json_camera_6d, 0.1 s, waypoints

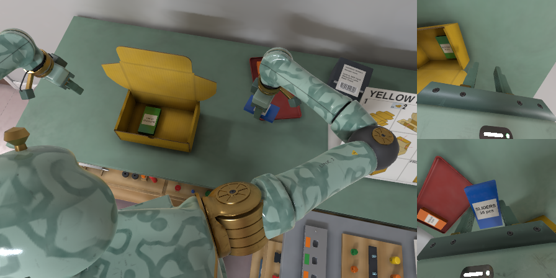R 166 -98 910, -1 40 92, -49 80 -35, 54. L -404 -154 866, 20 27 94, -85 -42 31, 35. Base. Camera 903, 0 -40 -92
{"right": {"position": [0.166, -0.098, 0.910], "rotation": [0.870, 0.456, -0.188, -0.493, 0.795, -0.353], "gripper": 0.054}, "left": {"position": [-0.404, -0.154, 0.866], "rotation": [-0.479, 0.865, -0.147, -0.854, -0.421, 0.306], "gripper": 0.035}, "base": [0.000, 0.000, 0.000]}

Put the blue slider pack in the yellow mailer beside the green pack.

{"right": {"position": [0.098, -0.068, 0.889], "rotation": [0.685, 0.668, -0.291, -0.729, 0.621, -0.290], "gripper": 0.041}, "left": {"position": [-0.404, -0.154, 0.865], "rotation": [-0.474, 0.868, -0.147, -0.857, -0.417, 0.304], "gripper": 0.035}, "base": [0.000, 0.000, 0.000]}
